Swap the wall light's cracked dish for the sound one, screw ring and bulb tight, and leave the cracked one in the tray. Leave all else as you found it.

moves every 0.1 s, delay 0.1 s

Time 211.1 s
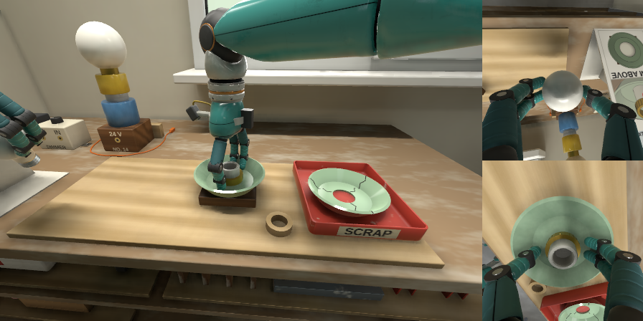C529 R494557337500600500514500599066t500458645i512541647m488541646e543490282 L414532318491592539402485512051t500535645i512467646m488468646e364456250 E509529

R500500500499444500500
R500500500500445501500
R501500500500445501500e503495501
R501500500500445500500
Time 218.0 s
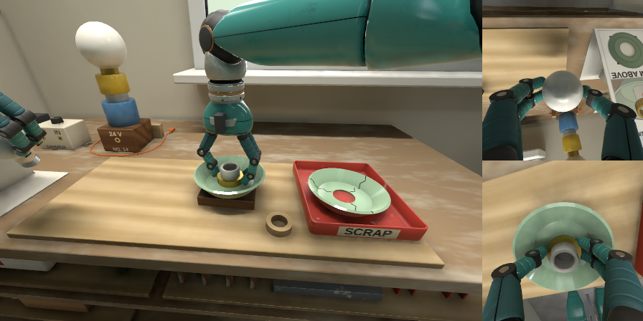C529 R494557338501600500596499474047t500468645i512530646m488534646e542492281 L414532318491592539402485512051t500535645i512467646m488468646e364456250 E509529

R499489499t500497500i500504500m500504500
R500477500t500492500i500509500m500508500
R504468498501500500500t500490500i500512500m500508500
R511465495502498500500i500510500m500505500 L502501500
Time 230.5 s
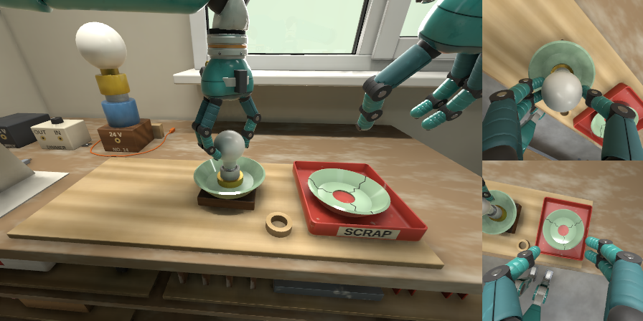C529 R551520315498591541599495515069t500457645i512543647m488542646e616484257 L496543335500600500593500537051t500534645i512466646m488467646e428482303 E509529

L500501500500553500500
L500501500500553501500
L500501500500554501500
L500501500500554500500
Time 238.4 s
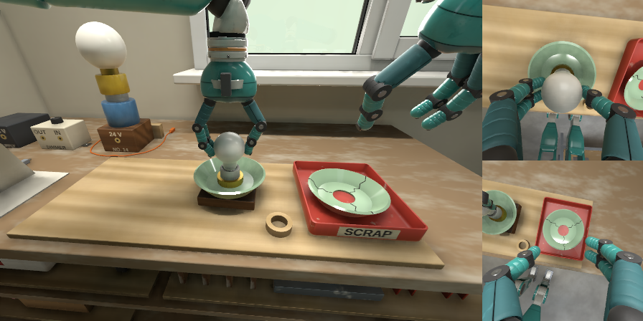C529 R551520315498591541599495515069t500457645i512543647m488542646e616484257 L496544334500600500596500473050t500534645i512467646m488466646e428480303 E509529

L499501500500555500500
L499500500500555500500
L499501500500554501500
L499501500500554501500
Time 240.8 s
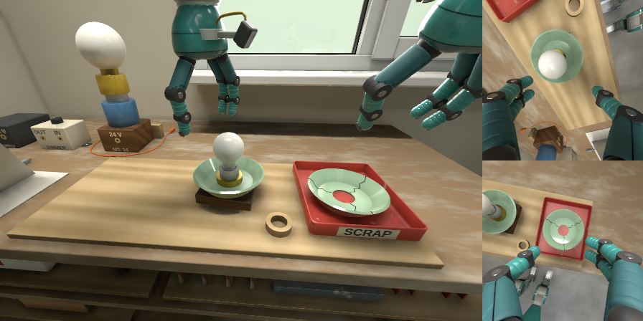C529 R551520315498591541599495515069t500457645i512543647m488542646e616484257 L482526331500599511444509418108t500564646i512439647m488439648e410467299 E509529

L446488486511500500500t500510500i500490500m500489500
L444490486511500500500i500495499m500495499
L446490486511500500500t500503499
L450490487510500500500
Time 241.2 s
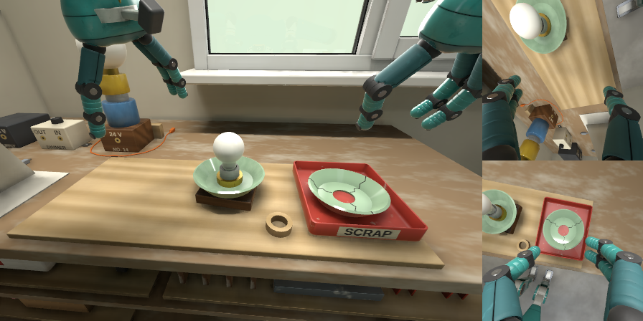C529 R551520315498591541599495515069t500457645i512543647m488542646e617484257 L458521326501596529444524421126t500574646i512428647m488427647e386461284 E509529

L455491489509500500500
L465493491507500500500i500499500m500499500
L476495494505500501500
L487497497
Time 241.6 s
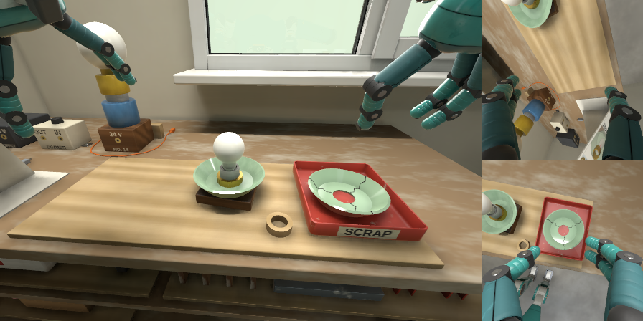C529 R551520315498591542599495515069t500457645i512543647m488542646e617484257 L442517322501592540444533424126t500575645i512426646m488426646e373454268 E509529

hold
hold
hold
hold
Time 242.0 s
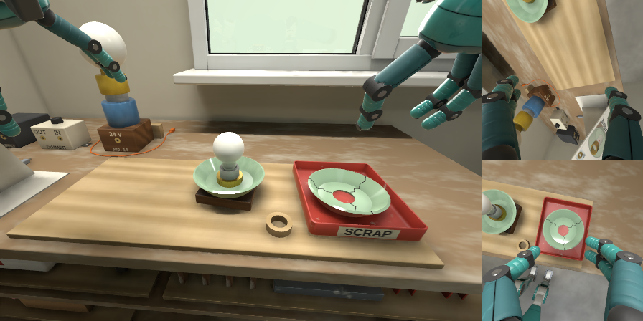C529 R551520315498591541599495515069t500457645i512543647m488542646e616484257 L441517322501592540444533424126t500576645i512426646m488426646e372454267 E509529

hold
hold
hold
hold
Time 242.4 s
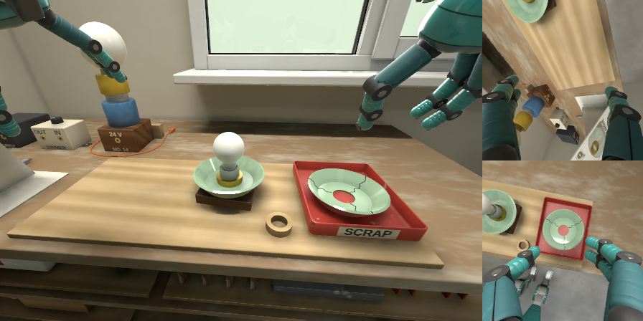C529 R551520315498591541599495515069t500457645i512543647m488542646e617484257 L441517322501592540444533424126t500576645i512426646m488426646e372454267 E509529

hold
hold
hold
hold
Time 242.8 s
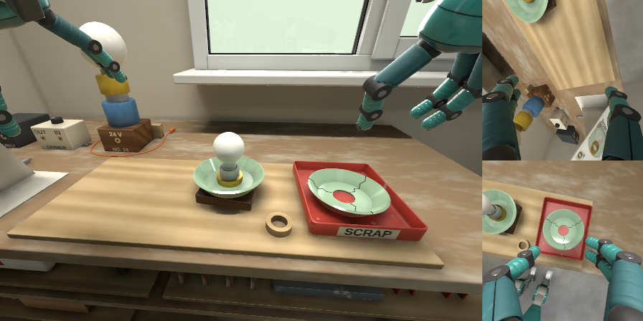C529 R551520315498591541599495515069t500457645i512543647m488542646e616484257 L441517322501592540444533424126t500576645i512426646m488426646e372454267 E509529

done
